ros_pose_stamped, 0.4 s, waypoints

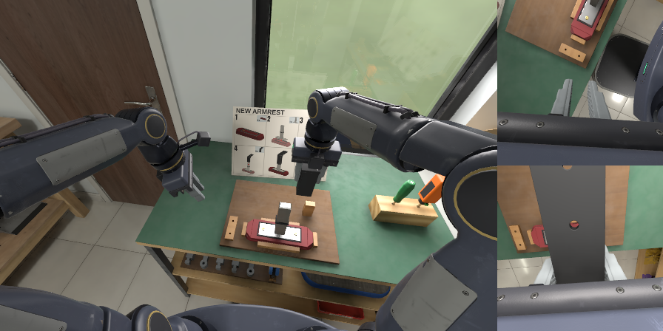R 457 -135 270, -1 0 -100, -10 -100 0, 48. L 378 155 282, 8 -30 -95, -97 -25 0, 21. Base. Camera 53 6 719, 70 4 -71, 6 -100 0
right_pose: {position: {x: 0.4571, y: -0.1353, z: 0.2705}, orientation: {x: -0.999, y: 0.048, z: 0.005, w: 0.000}}
right_gripper: {position: 0.0476}
left_pose: {position: {x: 0.3780, y: 0.1547, z: 0.2818}, orientation: {x: 0.781, y: -0.604, z: 0.126, w: 0.095}}
left_gripper: {position: 0.0206}
base: {forward: 0.0000, left: 0.0000, turn_left: 0.000}

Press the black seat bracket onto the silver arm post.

right_pose: {position: {x: 0.4131, y: -0.0843, z: 0.2846}, orientation: {x: -0.999, y: 0.048, z: 0.001, w: 0.000}}
right_gripper: {position: 0.0377}
left_pose: {position: {x: 0.3781, y: 0.1548, z: 0.2818}, orientation: {x: 0.782, y: -0.604, z: 0.126, w: 0.094}}
